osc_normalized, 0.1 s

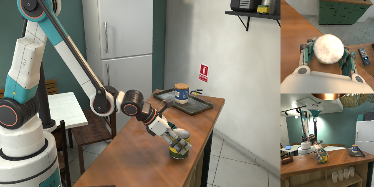R 651 154 54, 66 31 -68, 43 -90 0, 74. Camera 786 -704 594, -31 88 -37, 94 33 0

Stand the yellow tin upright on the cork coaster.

[0.005, 0.023, 0.047, -0.006, 0.000, 0.014, -0.07]
